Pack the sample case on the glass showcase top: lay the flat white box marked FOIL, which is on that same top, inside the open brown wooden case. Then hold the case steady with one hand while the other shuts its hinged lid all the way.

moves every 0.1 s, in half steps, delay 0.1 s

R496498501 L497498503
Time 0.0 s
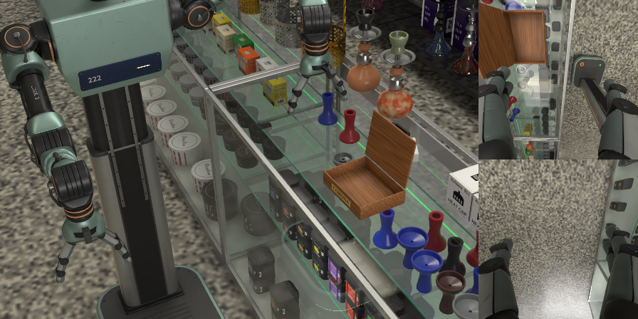C535 R402772539500600500592500539126t500425646i512574647m488574647e372741608 L534750660500600500408500461126t500575645i512426647m488426647e524669736

R496492501 L497492503
R497480503e501478497 L497478503e498476494
R497466503e500464500 L497466503e498460494
R497462503e500458500 L495462504e500456494
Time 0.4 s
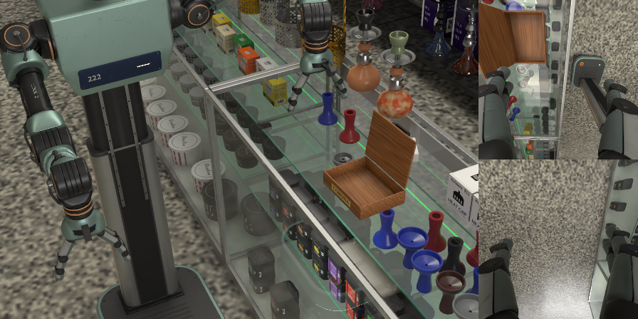C535 R402771539500600500592500539126t500425646i512574647m488574647e372739608 L535749660500600500408500461126t500575645i512426647m488426647e524667736

R497476503e499470498 L495474504e500468494
hold
hold
hold
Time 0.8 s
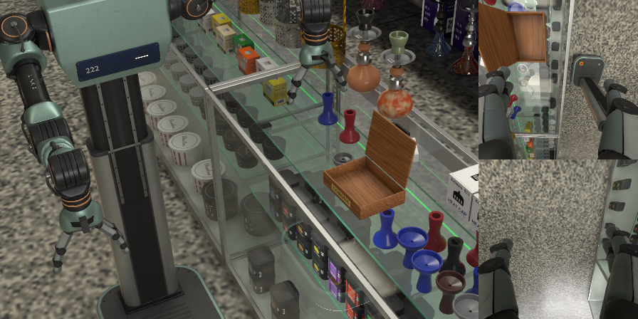C535 R401765539500600500592500539126t500425646i512574647m488574647e372734608 L534743660500600500408500461126t500575645i512426647m488426647e524662736

hold
hold
hold
L503496503497498499500
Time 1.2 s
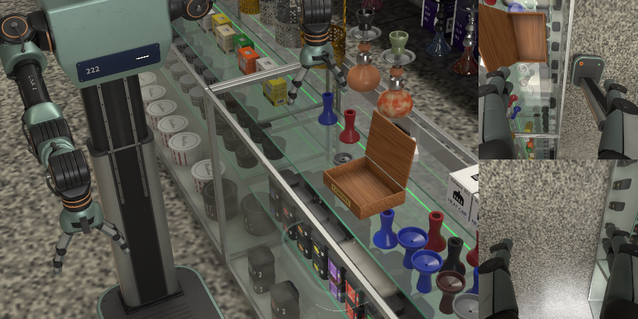C535 R402765539500600500592500539126t500425646i512574647m488574647e372734608 L535743660500600500408500461126t500575645i512426647m488426647e524662736

L520498497495494498500
L541500490490490495500
L561500487487486494500
L581500489483480493500
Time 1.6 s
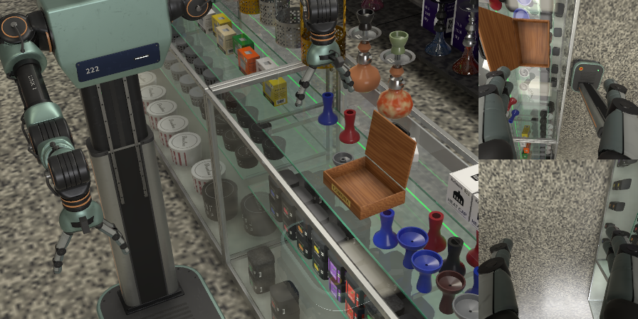C535 R402765539500600500592500539126t500425646i512574647m488574647e372734608 L541744658502600495410500456126t500575645i512426647m488426647e525664737

L598504495480474492500
L614510504479470488500
L623518518481466488500
L631530535481462490500
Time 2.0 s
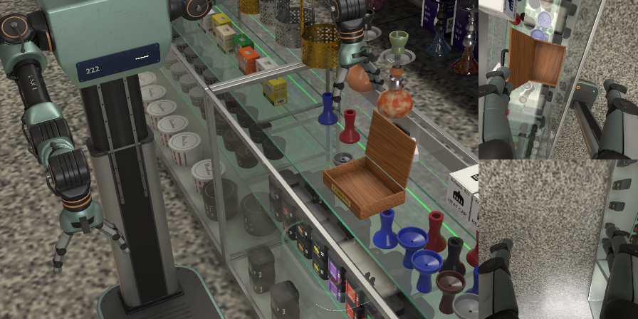C535 R402765539500600500592500539126t500425646i512574647m488574647e372734608 L564746657510598482420497440126t500575645i512426647m488426647e528674740

L632542551483460489500
L630556569488458489500
L619572585492456490500
L605584601497456491500e499580509
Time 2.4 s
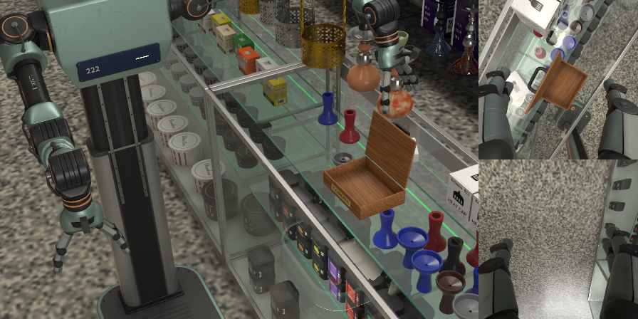C535 R402765539500600500592500539126t500425646i512574647m488574647e372734608 L593756668522595477442494419126t500575645i512426647m488426647e530690744

L588596611500456494500e493586509
L567604618503458497500
L546608619506462498500
L526602612508468499500
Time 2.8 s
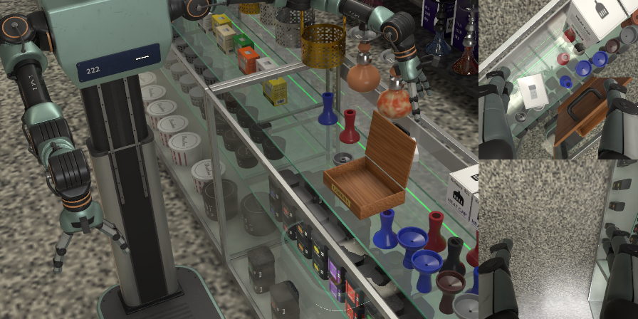C535 R402765539500600500592500539126t500425646i512574647m488574647e372734608 L611778691530594485469495405126t500575645i512426647m488426647e529707746

L509598605509470501500
L498584585509476501500
L491568571510482503500
L489550553507486502500
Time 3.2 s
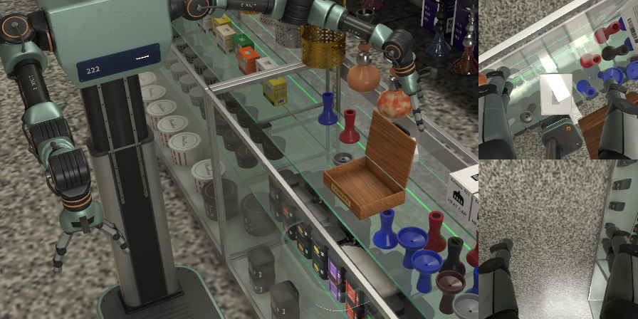C535 R402765539500600500592500539126t500425646i512574647m488574647e372734608 L614798712531595497488500401126t500575645i512426647m488426647e526719746

R496498501 L490528533504492501500
L491514518
L494500506
hold
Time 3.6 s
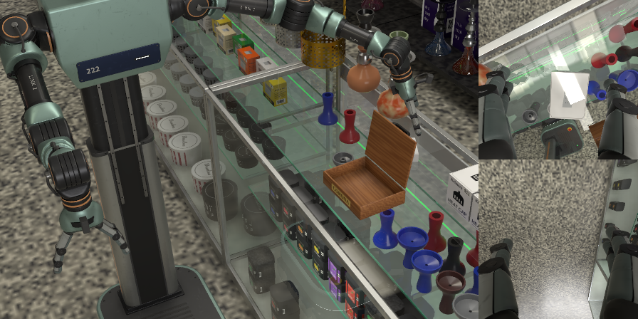C535 R402765539500600500592500539126t500425646i512574647m488574647e372734608 L613805718530595501493503400126t500575645i512426647m488426647e525724746

hold
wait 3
L492494503
L491492503
hold
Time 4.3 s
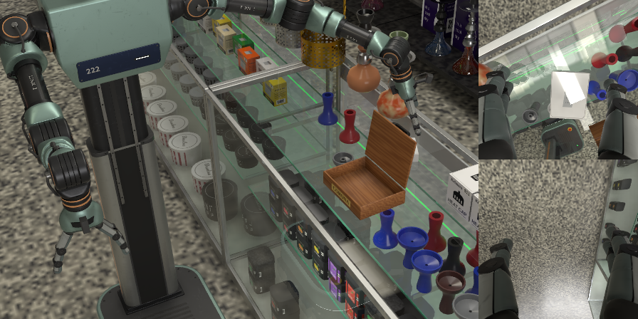C535 R402765539500600500592500539126t500425646i512574647m488574647e372734608 L613804718530595501493503400126t500575645i512426647m488426647e525723747

L494496502
hold
Lt500499500i500501500m500501500
L491504499501500502500t500491500i500509500m500509500
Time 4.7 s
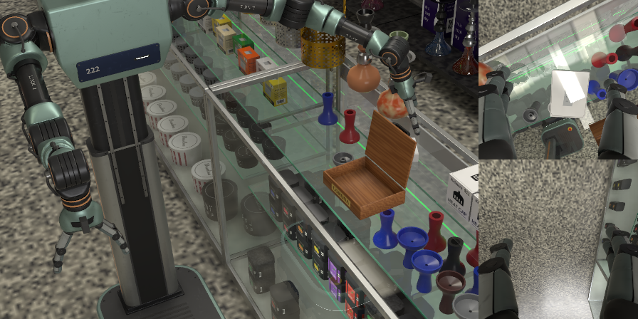C535 R402765539500600500592500539126t500425646i512574647m488574647e372734608 L612804718530595501493503400126t500575645i512426647m488426647e525722747

L481514494499500503500t500493502i500503501m500503501
L468530486498500505500t500486504i500511503m500511503
L455544482498500507500t500498499i500504499m500504499
L452550479498500507500t500500498i500502499m500502499
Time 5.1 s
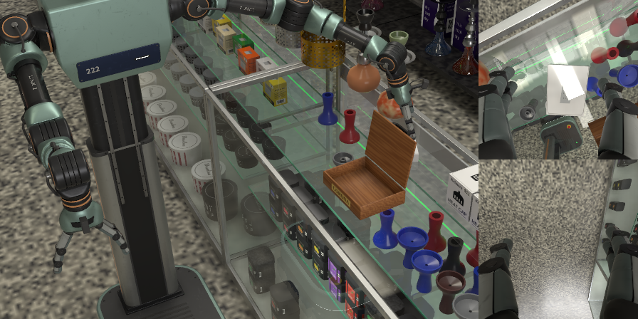C535 R402765539500600500592500539126t500425646i512574647m488574647e372734608 L608809716527596500493502400114t500565648i512434648m488434648e524724747

L452556479498500507500t500503497i500500498m500500498
L464556483498500505500t500499499i500500499m500500499
L480554492t500490502i500509501m500509501
L490546497498500501500t500499500i500501500m500501500
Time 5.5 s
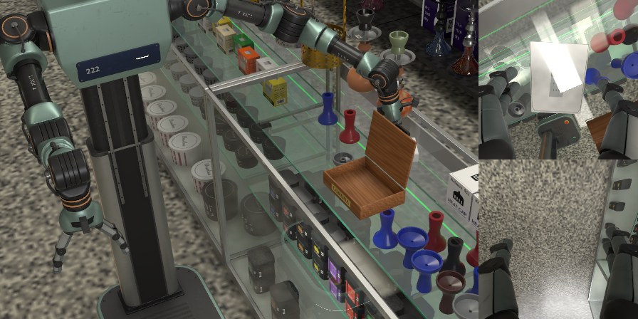C535 R402765539500600500592500539126t500425646i512574647m488574647e372734608 L600822711523597499493500400112t500565646i512436647m488436647e521733746

L494538500t500491501i500507501m500507501
L496524501t500504498i500497499m500497499
Lt500503499
hold
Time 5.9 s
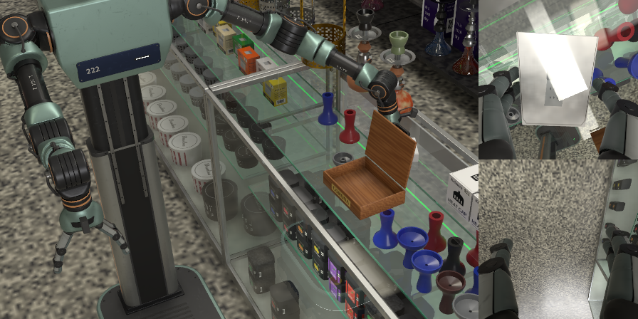C535 R402765539500600500592500539126t500425646i512574647m488574647e372734608 L600829711522597498493500400103t500560646i512440647m488440647e519740740

hold
Lt500499500i500501500m500501500
Lt500489500i500510500m500510500
Lt500487500i500512500m500512500
Li500512500m500512500
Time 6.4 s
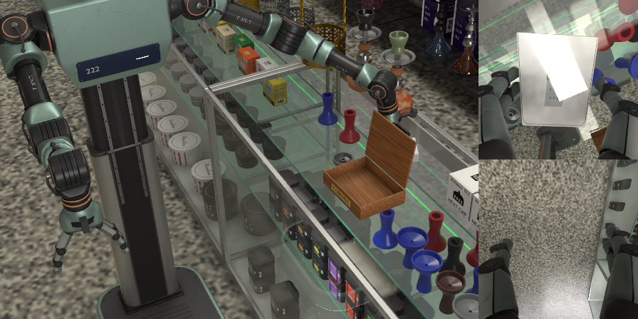C535 R402765539500600500592500539126t500425646i512574647m488574647e372734608 L600829711522597498493500400099t500558646i512442647m488442647e519740740

Lt500494500i500512500m500512500
Lt500506500i500501500m500501500
Lt500501501i500503501m500503501
Lt500493501i500505500m500505500
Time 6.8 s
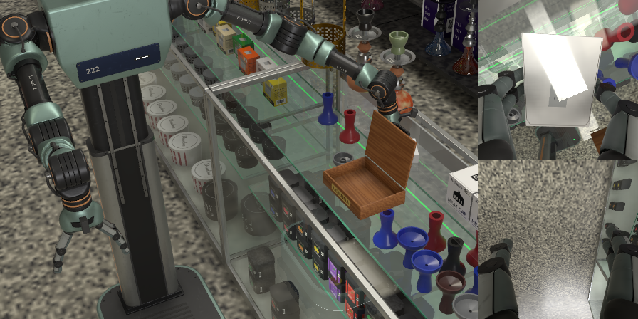C535 R402765539500600500592500539126t500425646i512574647m488574647e372734608 L600829711522597498493500400087t500555646i512450646m488450646e519740740

Lt500489501i500510500m500510500
hold
Lt500486500i500514500m500514500
Lt500485500
hold
Li500513499m500513499
L495488504501500502500
L492472507503498503500
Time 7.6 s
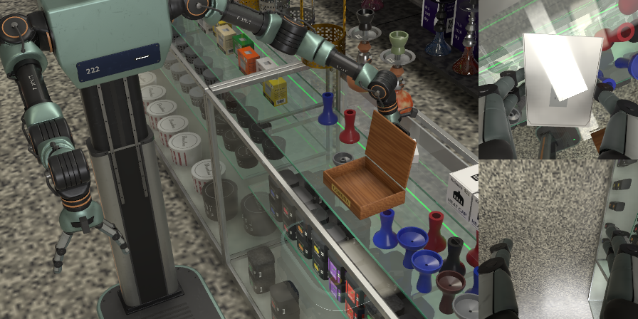C535 R402765539500600500592500539126t500425646i512574647m488574647e372734608 L600829711522597498493500400084t500554646i512453647m488453647e519740740

L482460515508496506500
L469458526512496509500
L454464533516492516500
L443470537521488518500
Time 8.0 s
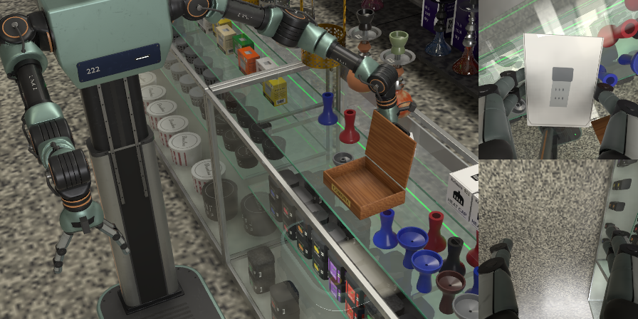C535 R402765539500600500592500539126t500425646i512574647m488574647e372734608 L598824713519598503495504400084t500554646i512453647m488453647e520734746

L434474536526486519500
L429478533526484519500
L422480525527482518500
L413482518527480516500
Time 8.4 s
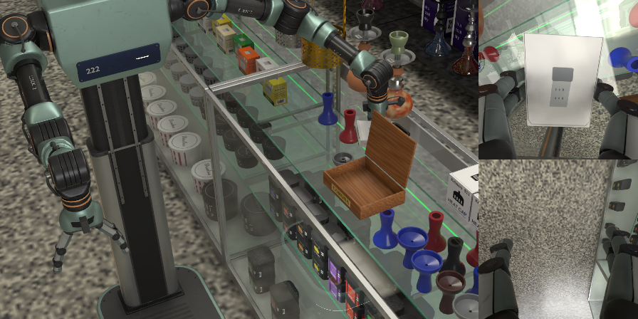C535 R402765539500600500592500539126t500425646i512574647m488574647e372734608 L584818722504598522503522402084t500554646i512453647m488453647e522727751

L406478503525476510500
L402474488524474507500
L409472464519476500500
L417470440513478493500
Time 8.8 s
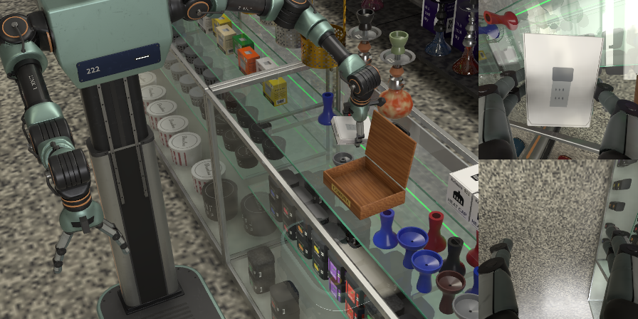C535 R402765539500600500592500539126t500425646i512574647m488574647e372734608 L567815723493593537514537408084t500554646i512453647m488453647e522724753

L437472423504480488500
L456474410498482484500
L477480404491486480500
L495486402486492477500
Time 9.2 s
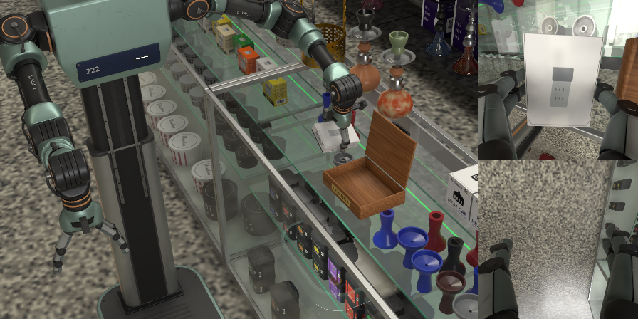C535 R402765539500600500592500539126t500425646i512574647m488574647e372734608 L552809707494591542533542415084t500554646i512454647m488454647e519733750

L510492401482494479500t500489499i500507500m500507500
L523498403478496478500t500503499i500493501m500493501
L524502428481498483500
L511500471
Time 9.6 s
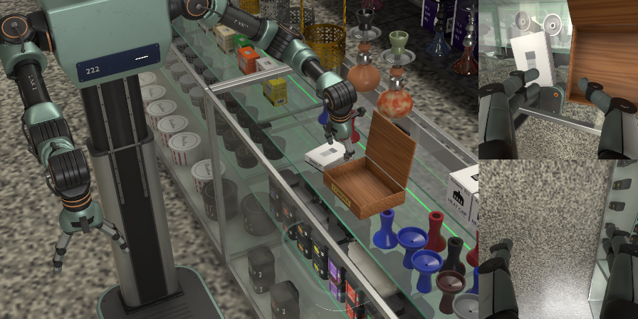C535 R402765539500600500592500539126t500425646i512574647m488574647e372734608 L554808685506595530543525413055t500537646i512465646m488465646e514747739

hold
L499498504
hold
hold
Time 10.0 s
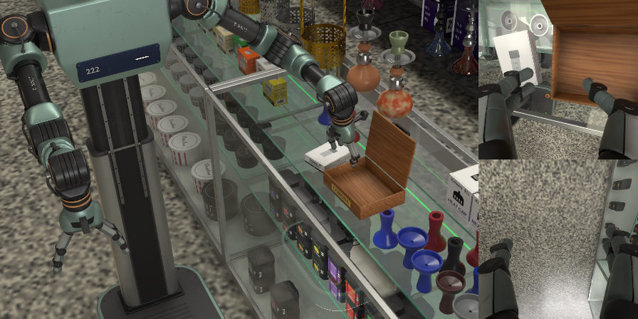C535 R402765539500600500592500539126t500425646i512574647m488574647e372734608 L556808681509596527543520412069t500544645i512458647m488457647e513749736

hold
L491498518499498498500t500507500i500493500m500494500
L485498535499496498500t500515500i500485500m500485500
L477498550499496498500t500519501i500479500m500478500
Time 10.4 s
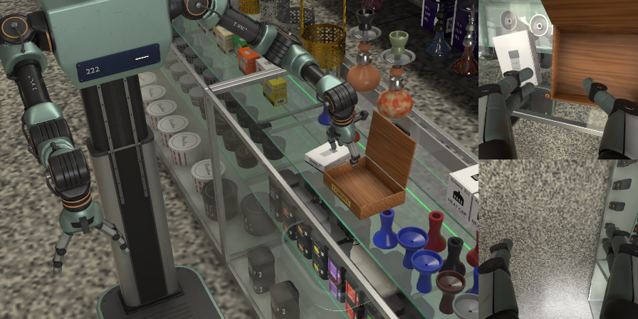C535 R402765539500600500592500539126t500425646i512574647m488574647e372734608 L556808682510596526544520412071t500545645i512456647m488457647e514748738

L476500557501494496500t500515500
L474504558502494495500t500511500m500490499
L472508554504494494500
L474514547506496492500
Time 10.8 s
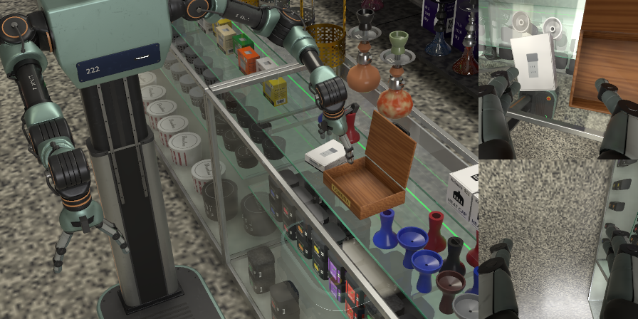C535 R402765539500600500592500539126t500425646i512574647m488574647e372734608 L552809692511596527547519414109t500563646i512437647m488437647e518736750

L477518542507496489500t500501500
L479522537505494490500
L483526531499494490500t500499500
L488530527493494492500
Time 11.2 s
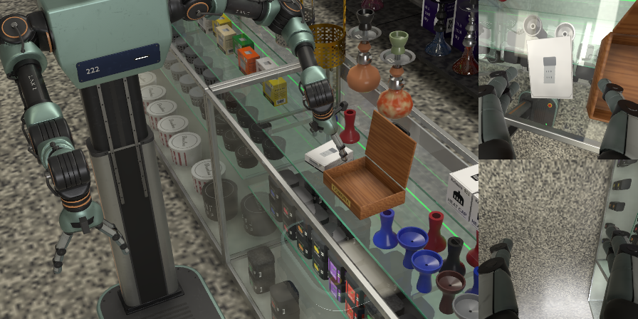C535 R402765539500600500592500539126t500425646i512574647m488574647e372734608 L547814702517593532552519417114t500567646i512436647m488435646e518730756

L491532522489494493500
L496532518485492495500
L498530513482494498500
L502528512482496498500
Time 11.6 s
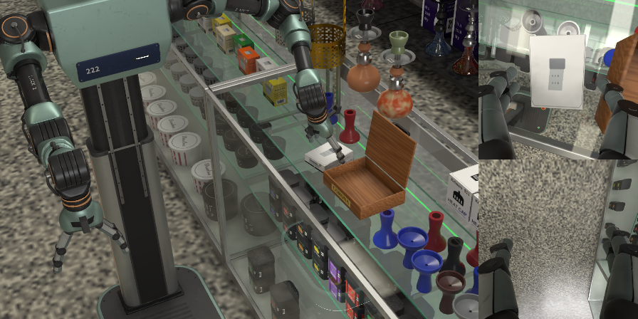C535 R402765539500600500592500539126t500425646i512574647m488574647e372734608 L546821706521594526557510418114t500566646i512436647m488435646e518727759

L501526510487496498500
L503522509491496499500
L503520508494498500500
L501510504
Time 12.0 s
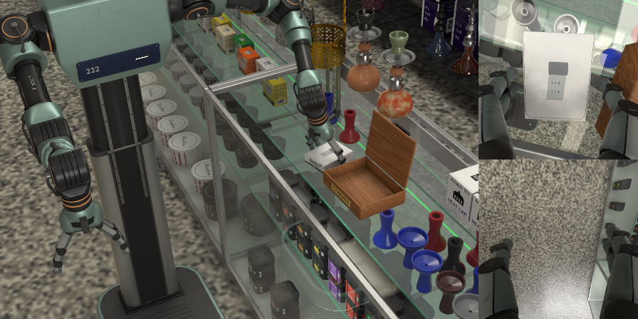C535 R402765539500600500592500539126t500425646i512574647m488574647e372734608 L547827708521596517560501420114t500566646i512436647m488435646e518724761

L499502503
hold
hold
hold
hold
